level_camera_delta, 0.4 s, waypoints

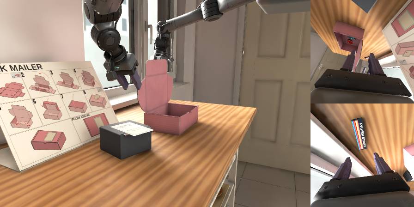R -6 133 1391, -23 95 -20, 66 0 -75, 67. L -81 106 849, 30 75 60, -93 7 37, 40. Base. Camera 1034, 0 20 98, 100 0 0

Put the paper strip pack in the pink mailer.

R499599500500500500500 L500500500500500500500 B500500500
